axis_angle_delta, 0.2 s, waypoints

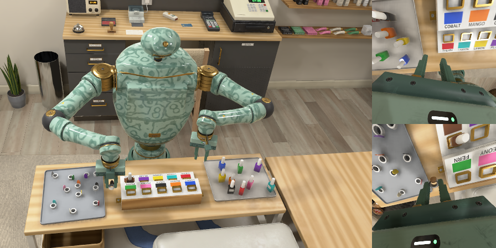R 510 -196 105, 1 0 -100, 3 100 0, 22. L 404 193 134, 0 -1 -100, -28 -96 1, 32. Base. Camera 1553 -163 1268, -76 18 -62, 15 98 9

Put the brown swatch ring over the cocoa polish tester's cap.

right position: -1.3 1.3 0.7; rotation: 0.27 0.08 0.96 2.1; gripper: 0.0
left position: -0.7 5.5 -0.1; rotation: 0.16 0.04 -0.99 4.1
